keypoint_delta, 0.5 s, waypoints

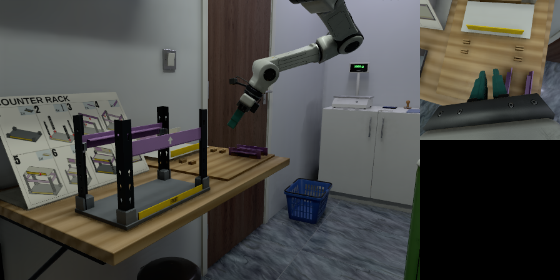R 85 172 1255, -52 85 11, 21 0 98, 16. Base. Camera 318, 0 18 98, 100 0 0

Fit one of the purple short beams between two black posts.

R539559521511504541534504532 B500500500
